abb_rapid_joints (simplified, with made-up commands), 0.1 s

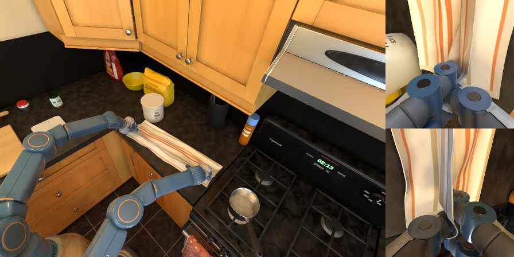R joints -32 92 -76 54 87 39 -39, 752 -63 973, 59 9 -80, 79 13 59, 0, tips 0 1 113, 23 -1 115, -23 -1 114. L joints -127 -70 -119 62 -92 42 22, 676 467 975, 59 11 -80, -79 -14 -60, 0, tips 0 -2 112, 24 4 113, -23 -1 116. Torso joints 271. Camera 296 -293 1870, 53 41 -74, 67 -74 8
T_ROB_R: MoveAbsJ [-31.6,92.1,-75.9,53.9,87.3,39.4,-39.5], v10, fine, tool0;
T_ROB_R: g_MoveTo 0.0;
T_ROB_R: Set_thumb [0.0,1.4,112.6];
T_ROB_R: Set_index [22.6,-0.7,114.5];
T_ROB_R: Set_middle [-23.2,-0.9,114.5];
T_ROB_L: MoveAbsJ [-126.7,-70.2,-118.9,62.0,-92.1,41.8,21.7], v10, fine, tool0;
T_ROB_L: g_MoveTo 0.0;
T_ROB_L: Set_thumb [0.0,-2.2,111.9];
T_ROB_L: Set_index [23.6,3.8,112.6];
T_ROB_L: Set_middle [-22.8,-1.0,115.7];
Set_torso [271.3];

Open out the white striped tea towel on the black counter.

T_ROB_R: MoveAbsJ [-29.5,93.8,-77.4,49.3,82.5,43.8,-33.3], v200, fine, tool0;
T_ROB_R: g_MoveTo 0.3;
T_ROB_R: Set_thumb [0.0,14.4,100.8];
T_ROB_R: Set_index [15.0,-10.3,107.8];
T_ROB_R: Set_middle [-14.9,-10.9,107.4];
T_ROB_L: MoveAbsJ [-128.9,-72.5,-118.8,56.9,-88.7,46.4,17.0], v300, fine, tool0;
T_ROB_L: Set_thumb [0.0,-13.8,102.0];
T_ROB_L: Set_index [15.0,9.7,107.9];
T_ROB_L: Set_middle [-15.6,10.6,107.8];
